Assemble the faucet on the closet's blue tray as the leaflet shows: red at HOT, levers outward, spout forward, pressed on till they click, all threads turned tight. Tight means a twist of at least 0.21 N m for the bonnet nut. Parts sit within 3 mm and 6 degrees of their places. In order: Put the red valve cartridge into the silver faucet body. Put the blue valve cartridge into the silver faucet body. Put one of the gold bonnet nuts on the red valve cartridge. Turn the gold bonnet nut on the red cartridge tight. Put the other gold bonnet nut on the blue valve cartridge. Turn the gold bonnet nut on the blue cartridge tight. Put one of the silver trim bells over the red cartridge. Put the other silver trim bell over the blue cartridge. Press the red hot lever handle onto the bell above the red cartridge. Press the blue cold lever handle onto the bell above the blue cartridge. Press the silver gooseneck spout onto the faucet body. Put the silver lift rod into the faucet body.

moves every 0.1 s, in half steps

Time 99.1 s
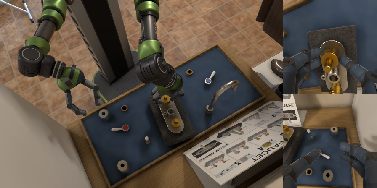C564 R436677323543564437417500444039t500472645i512527646m488527647e403649435 L502704339486599497597515519034t500526646i512475646m488476647e489633424

L501496506501354498500
L501498506501354498500
L501498506501354498500
L499498507500354500500
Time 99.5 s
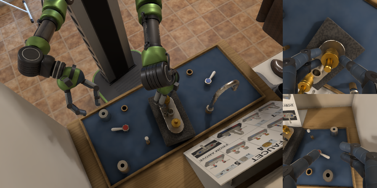C564 R436677323543564437417500444039t500472645i512527646m488527647e403649435 L501704339493599487552514584034t500526646i512475646m488476647e490626416

L499496507502354501500
L498496506502354501500
L499496504502354501500
L498498503502354501500
